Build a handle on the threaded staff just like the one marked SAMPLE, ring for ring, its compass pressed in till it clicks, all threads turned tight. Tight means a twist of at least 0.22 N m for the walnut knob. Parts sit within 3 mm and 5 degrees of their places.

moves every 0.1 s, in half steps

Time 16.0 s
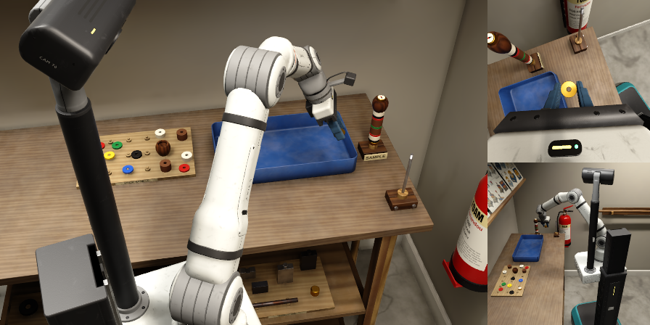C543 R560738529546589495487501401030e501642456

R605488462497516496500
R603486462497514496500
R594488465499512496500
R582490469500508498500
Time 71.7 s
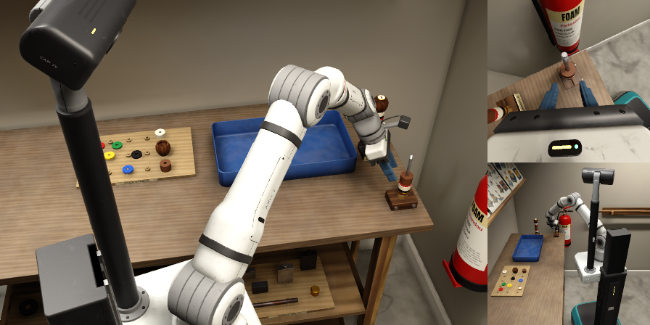C543 R590760516548587490479500402042e521655459

R401474529500482500500
R394486532500476500500
R394496532500474500500
R394504532500474500500
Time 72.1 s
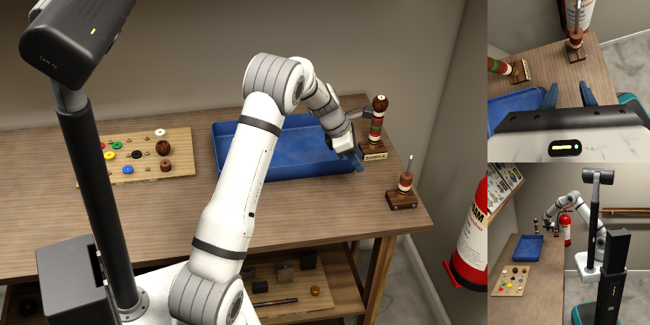C543 R568758523549587498496501400042e509648459

R392504535500472502500
R392504535500470502500
R392504535500468500500
R394504534500466500500
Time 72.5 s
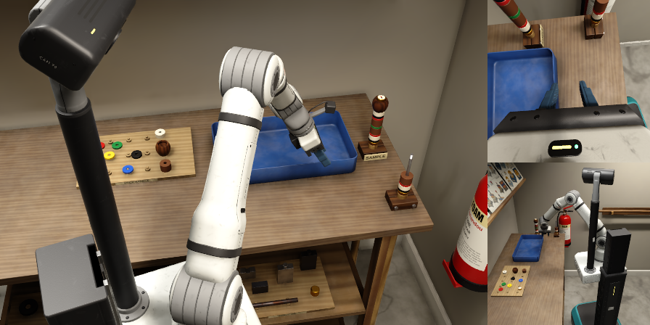C543 R545759530548587509518500402042e498645460

R392504535500466500500
R392504533500466502500
R392504533498464502500
R394502534498462500500
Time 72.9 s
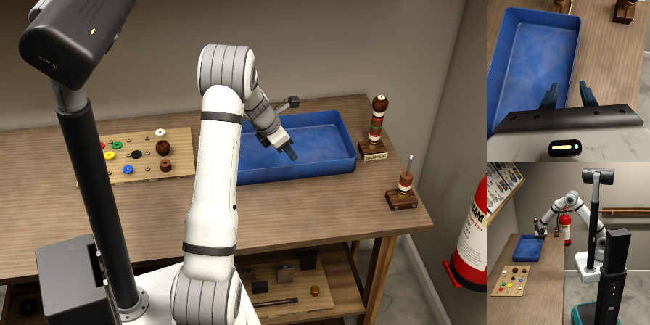C543 R523760537544587520542500409042e488643460

R392504535500462500500
R392504535500464500500
R392504535500462502500
R394504534500462502500
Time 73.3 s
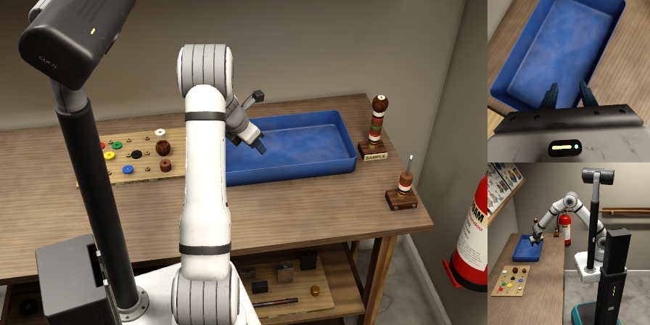C543 R501761544537587531565500424042e479642461

R394504532500462502500
R392502533500462500500
R392502533500462500500
R392504533500462500500
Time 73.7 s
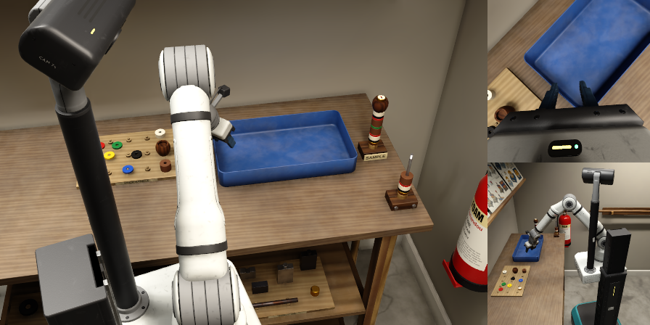C543 R478761551528587540583499444042e470644462

R392504533500462502500
R392504533500462502500
R392502533500464502500
R392504533500464500500
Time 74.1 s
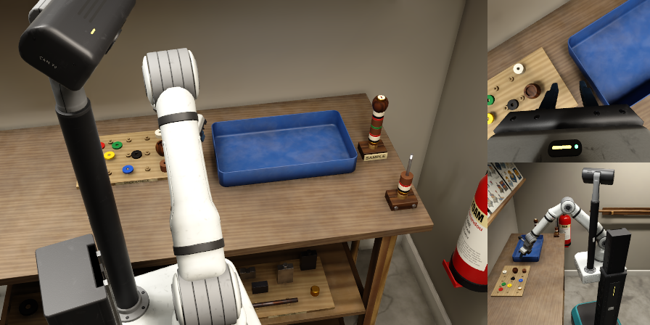C543 R456762558516588546595500468042e462647464

R390504533500466500500
R389504531500466500500
R389504531500466502500
R391504531500468502500
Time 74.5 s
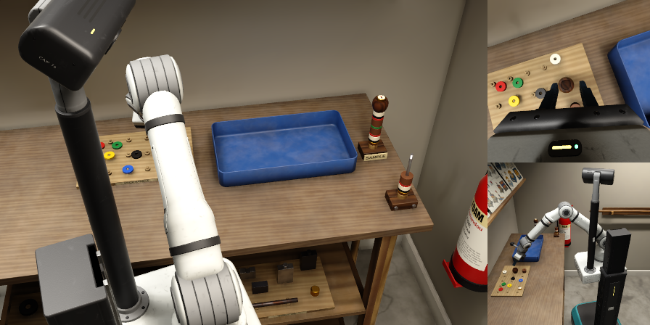C543 R433763565504587548600500492042e454653467

R392502533500470502500
R391502531500472500500
R391504531500472500500
R395510530500474502500
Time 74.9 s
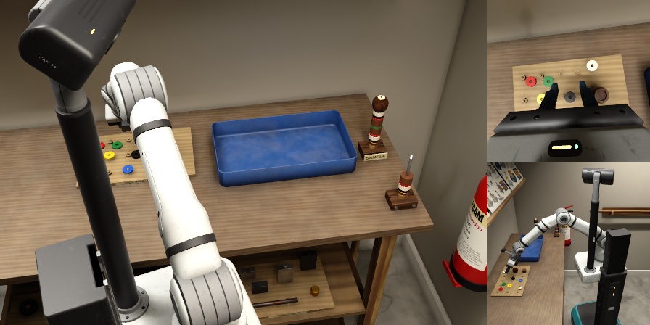C543 R410764572495588548599499512042e445661471

R403520529500478502500
R430540521500484502500
R455556513500490500500
R481554507
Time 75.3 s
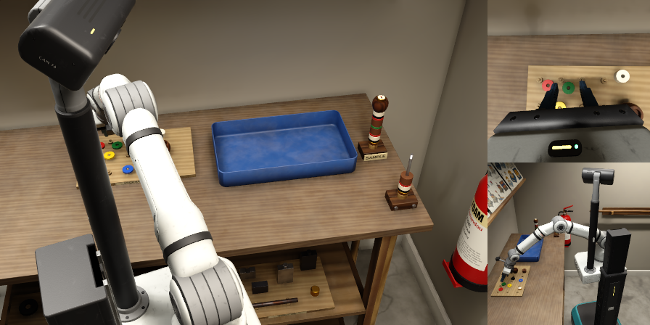C543 R397773576490588547598500522042e438673475

R494540501
R500520498
R502506500
hold
hold
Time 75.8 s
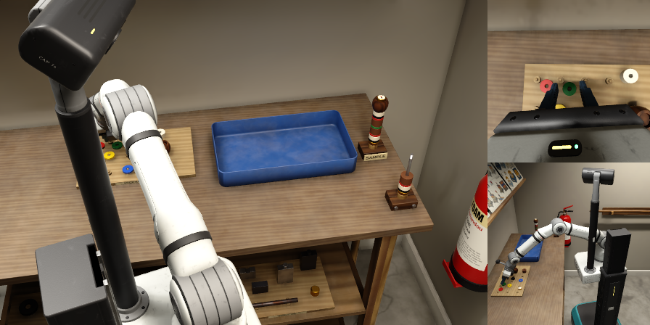C543 R397777576490588547598500522042e437676477

hold
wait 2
R500510500500508500500
R500522502502514500500
R500530500
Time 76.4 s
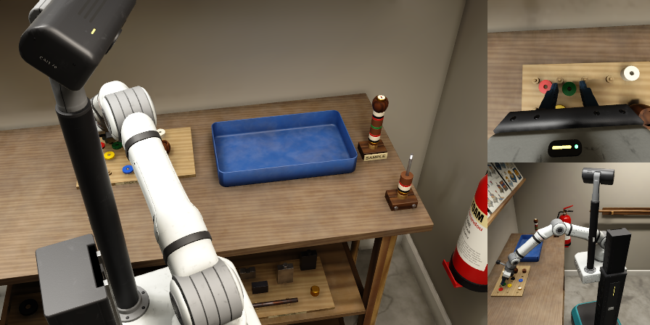C543 R397778576491588547598500519042e436678477

R500526500500504500500
R502516500
hold
hold
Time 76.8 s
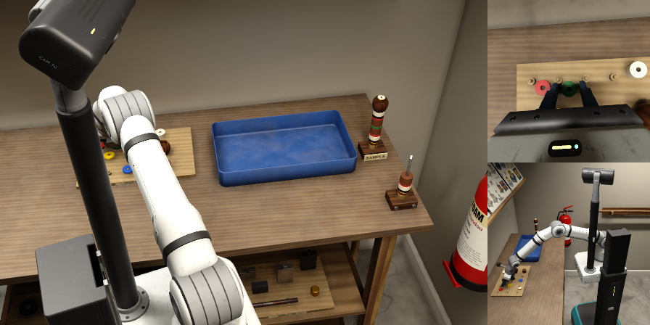C543 R397783576493587548599500516042e436680478

R500500500500500500460
R500500500500500500460
R500500500500500500460
R502498500500500500465
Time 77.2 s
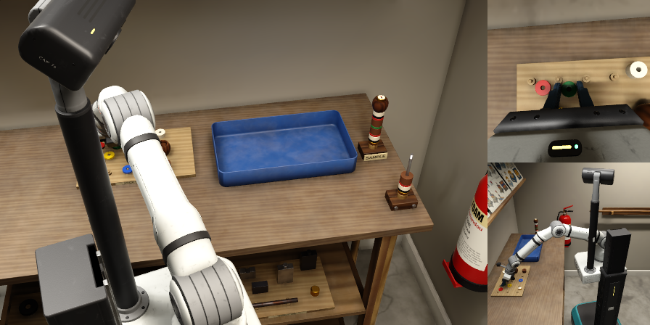C543 R397783576493587548599500516031e436680478

hold
hold
R500500500
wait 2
R500486500
R500468500
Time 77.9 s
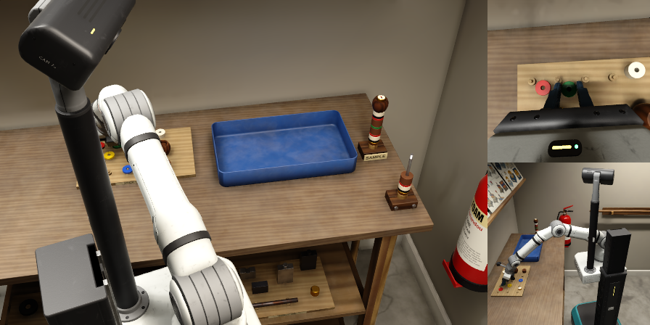C543 R397782576493587548599500516030e436680478

R502442500500504500500
R504424497500506500500
R515412494500512500500
R533412491500516500500
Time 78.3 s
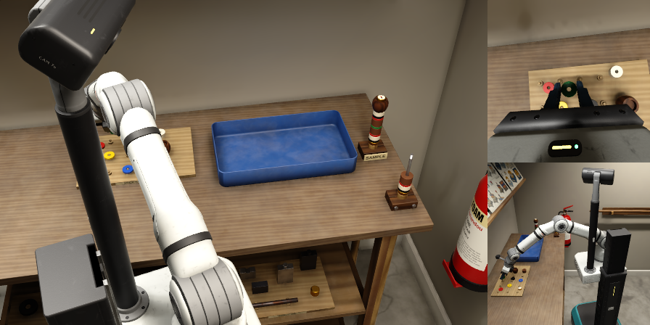C543 R398767576495587548599500511030e437671474

R556422485500518500500
R576438478500520500500
R591458474500524500500
R603474470500526500500
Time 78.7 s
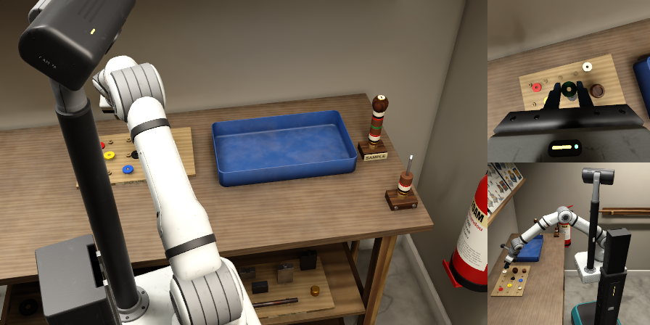C543 R413754571502587549600500496030e444658468

R609486469498526500500
R611488469498528498500
R611490469500530498500
R610490467500530498500
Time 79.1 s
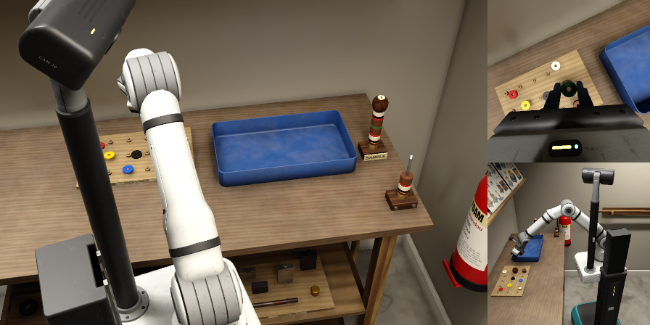C543 R438751564512587547597500474030e454649463

R610490467500532500500
R610488467500532500500
R610490467500532498500
R610490467500532498500
